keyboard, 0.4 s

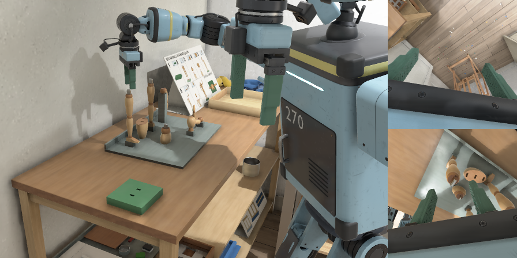R -214 375 1307, 1 100 1, -39 0 92, 56. L 95 180 545, 0 100 0, 25 0 -97, 110. Base. Camera 634, 2 38 92, 100 -4 0

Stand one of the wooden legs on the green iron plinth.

R> a3 f16 k1
